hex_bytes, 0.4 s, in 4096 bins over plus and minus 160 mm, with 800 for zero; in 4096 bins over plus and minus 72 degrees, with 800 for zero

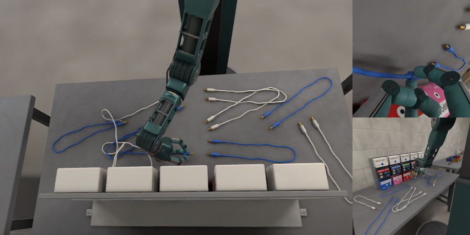R -87 997 190, 63 78 -2, 78 -63 -2, 21, tips 0 29 106, 12 7 152, -11 6 152. Base. Camera 1799, -11 94 32, 99 11 0

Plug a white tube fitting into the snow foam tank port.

7FE8EE6D5800800800E17800800800800800800800800800800800800
